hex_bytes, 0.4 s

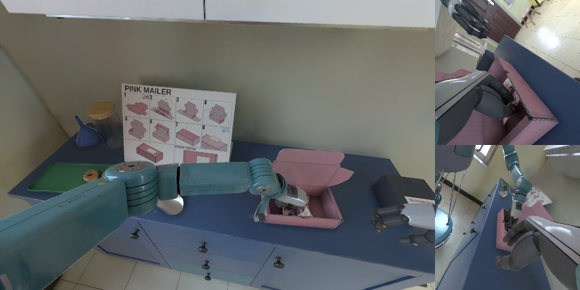R 405 442 161, -9 99 6, -86 -11 50, 36, tips 15 21 125, 21 72 125, 4 72 125. L 216 539 284, 6 97 25, -100 4 8, 10, tips 16 -34 125, 21 -59 125, 5 -60 126. Base. Head 10 44. Camera 1362, 0 69 72, 100 0 0

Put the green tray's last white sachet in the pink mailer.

800800800800800800A0A80080080080080080080080080080080080080080080069080095980080269C8077FC6B27FD800800800800800
